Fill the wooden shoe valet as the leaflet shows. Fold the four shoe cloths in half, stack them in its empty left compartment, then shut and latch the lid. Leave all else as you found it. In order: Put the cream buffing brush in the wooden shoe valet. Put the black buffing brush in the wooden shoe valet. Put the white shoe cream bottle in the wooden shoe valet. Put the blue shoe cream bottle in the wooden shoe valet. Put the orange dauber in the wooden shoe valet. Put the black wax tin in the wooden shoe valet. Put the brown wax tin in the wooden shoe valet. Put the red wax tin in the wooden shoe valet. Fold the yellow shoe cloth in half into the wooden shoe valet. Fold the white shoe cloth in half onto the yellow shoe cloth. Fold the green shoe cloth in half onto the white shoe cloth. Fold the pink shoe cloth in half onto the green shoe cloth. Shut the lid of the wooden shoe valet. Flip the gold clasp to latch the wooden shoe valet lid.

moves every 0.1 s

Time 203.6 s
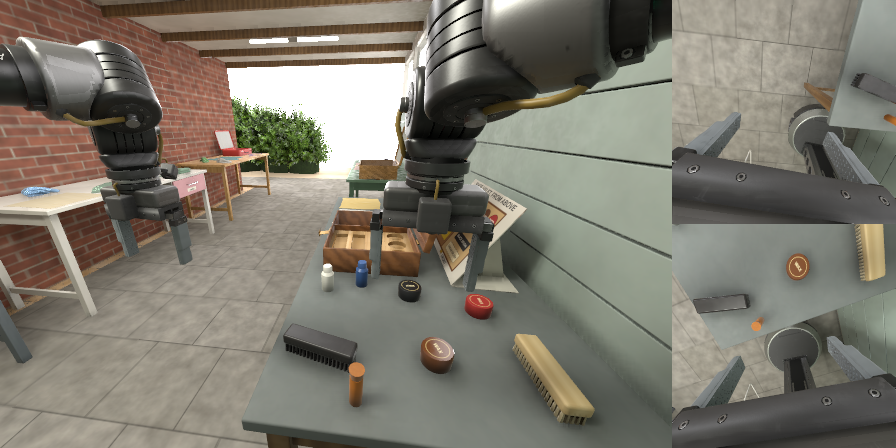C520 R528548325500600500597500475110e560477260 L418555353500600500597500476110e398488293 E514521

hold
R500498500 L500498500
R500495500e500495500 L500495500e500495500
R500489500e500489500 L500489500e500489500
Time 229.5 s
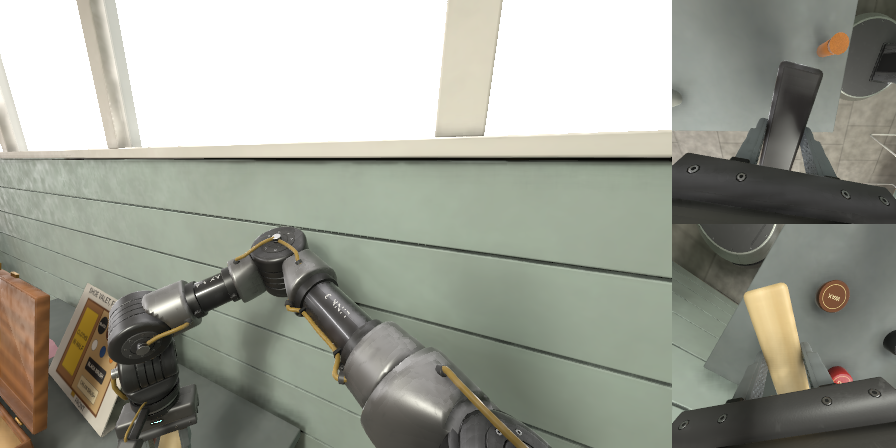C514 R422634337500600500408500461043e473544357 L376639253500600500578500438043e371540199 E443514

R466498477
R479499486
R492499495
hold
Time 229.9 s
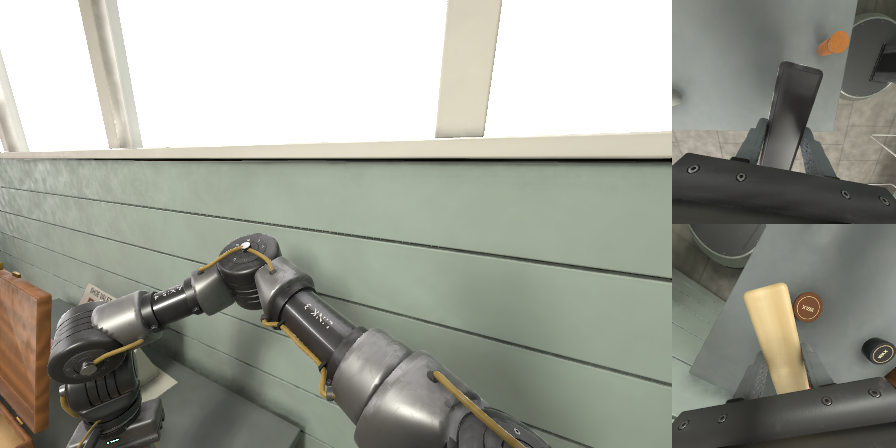C514 R411634330500600500408500461043e465545350 L376639253500600500578500438043e371540199 E443514

R501499500
hold
E507504
E529514
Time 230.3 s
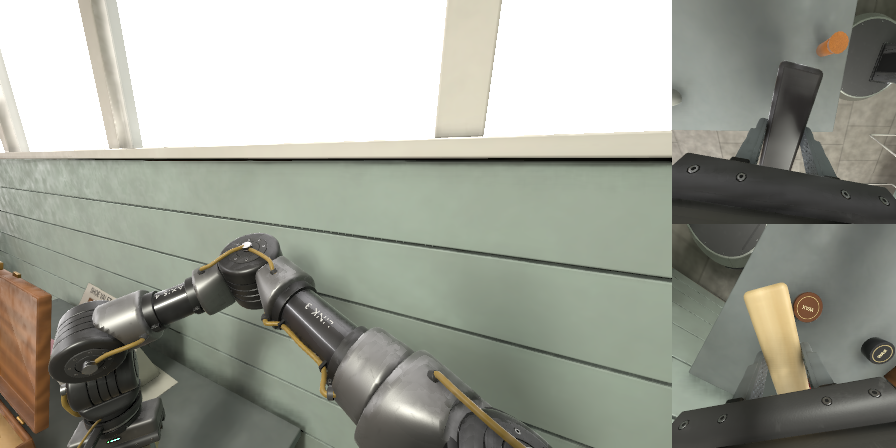C514 R411634330500600500408500461043e465545351 L376639253500600500578500438043e371540200 E443514

E560529
E594544
E620556
E635563
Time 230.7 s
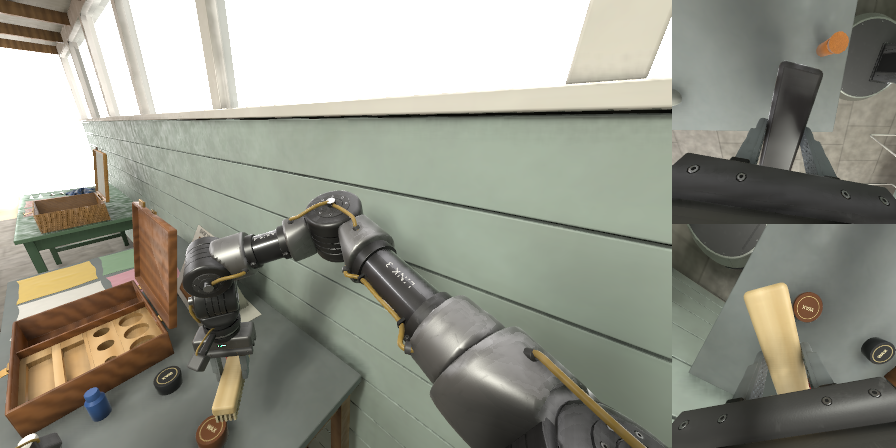C523 R451630354500600500400500494043e509541355 L392635294500600500553500415043e369537245 E463524

E636564
E622558
E596545
E561529
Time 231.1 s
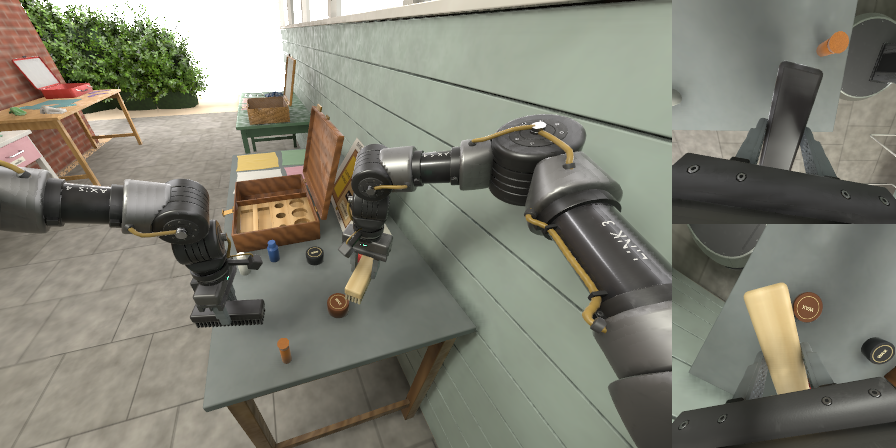C538 R524624363500600500412500547043e574535333 L442630341500600500501500400043e397531312 E494538

hold
hold
hold
hold
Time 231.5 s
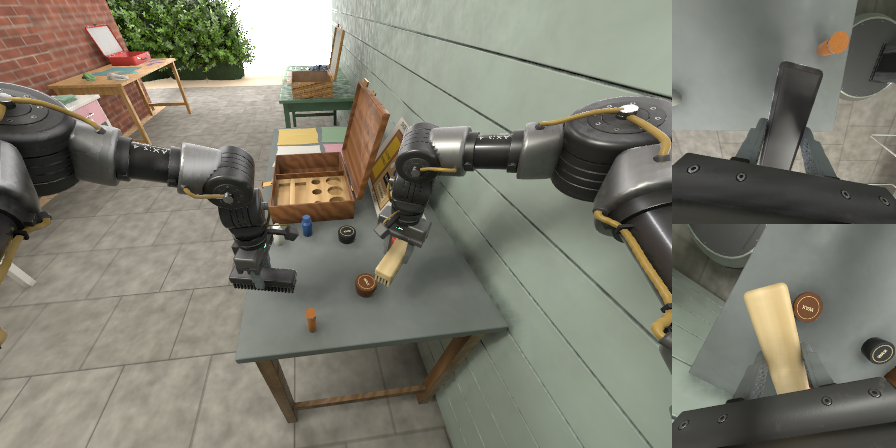C541 R538623360500600500417500556043e585534325 L455629347500600500490500401043e407530323 E500541

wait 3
B500500503
B500500509
B500500517
B500500525
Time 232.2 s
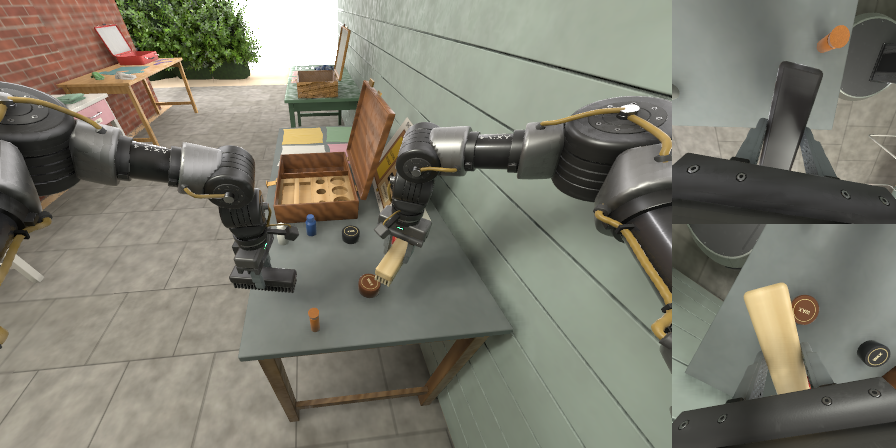C541 R538623360500600500417500556043e584534325 L455629347500600500490500401043e406530323 E500541

R498499500 L498500499 B500500532
B500500538
B500500545
B500500552
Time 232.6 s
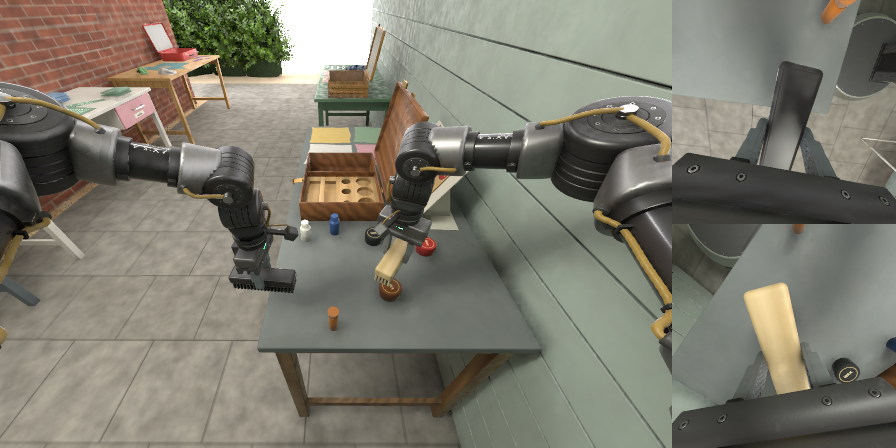C541 R538623360500600500417500556043e584534325 L454629347500600500490500401043e406530323 E500541

R499500500 B500500558
B500500563
L498499500 B500500568
R499499499 B500500571
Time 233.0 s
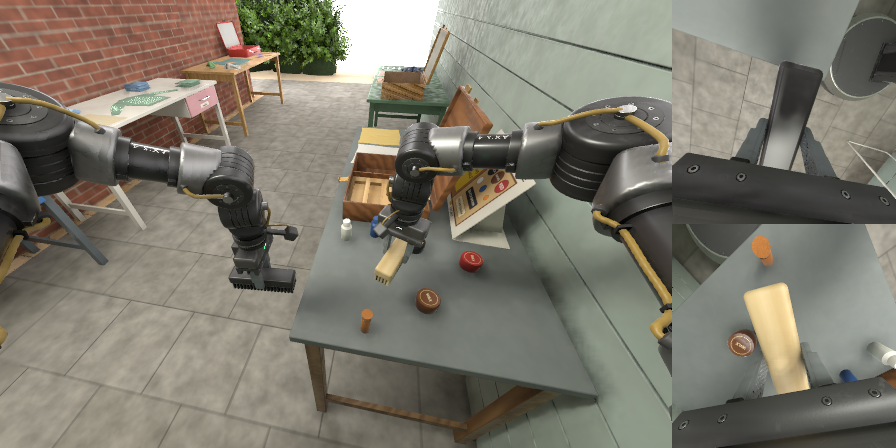C541 R538623360500600500417500556043e581534327 L454629347500600500490500401043e403530320 E500541

B500500575
B500500578
R499499499 B500500580
L500500499 B500500582
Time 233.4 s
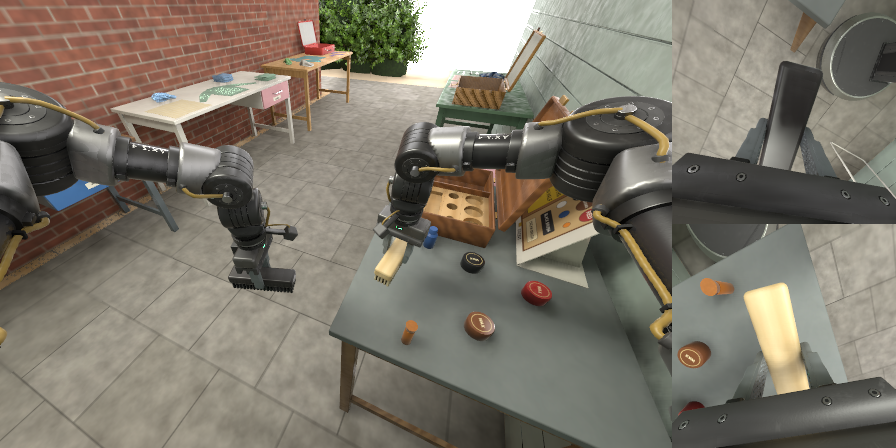C541 R538623360500600500417500556043e584534325 L454629347500600500490500401043e406530322 E500541

B500500583
B500500583
L500499499 B500500583
B500500582
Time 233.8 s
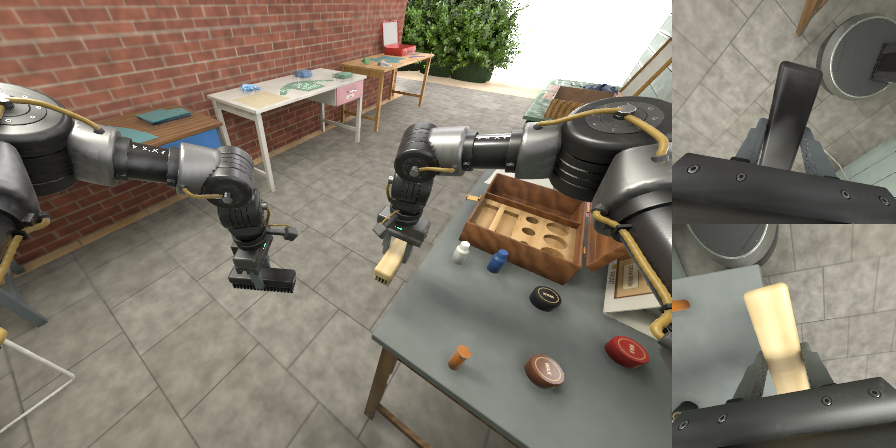C541 R538623360500600500417500556043e584534325 L454629347500600500490500401043e406530323 E500541

B500500580
B500500578
B500500574
B500500570
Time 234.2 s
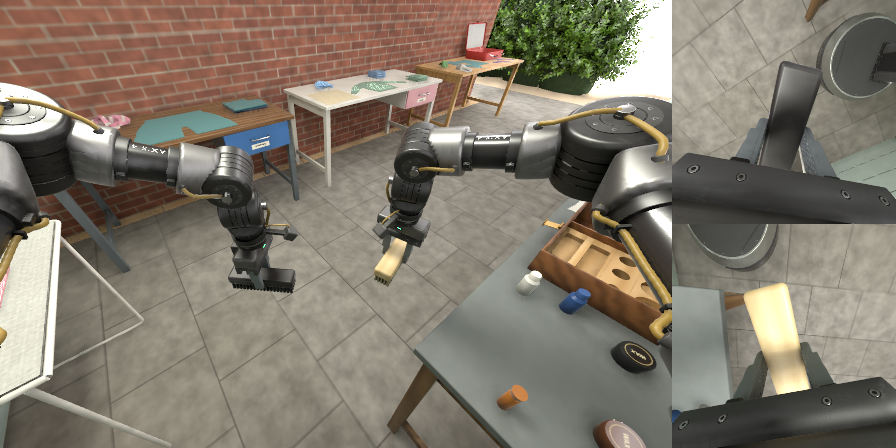C541 R538623360500600500417500556043e584534325 L454629347500600500490500401043e406530322 E500541

B500500567
R501499500 B500500561
B500500556
L501499500 B500500549
